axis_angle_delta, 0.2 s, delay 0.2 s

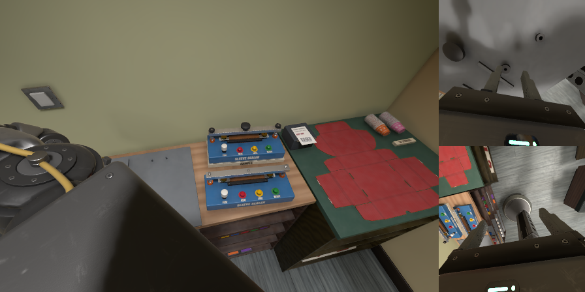R 369 -290 1365, 0 0 -100, -61 -79 0, 110. L 85 603 927, 0 0 -100, -16 -99 0, 41. Head 40 49. Camera 110 50 1593, 51 42 -75, 64 -77 0

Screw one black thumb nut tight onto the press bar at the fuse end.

right position: 0.0 0.0 0.0
left position: -1.7 1.5 -2.2; rotation: -0.09 0.05 0.99 1.2
